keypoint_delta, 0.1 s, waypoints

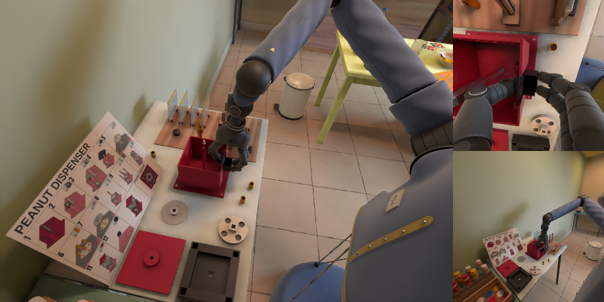R 38 701 581, -8 100 1, 98 9 -18, 31, tips 0 -27 176, 15 26 178, -15 26 178. Base. Camera 788, 4 74 67, 100 -5 0

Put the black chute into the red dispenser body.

R500552500514501497486499503t500510497i500491497m500491498 B500500500
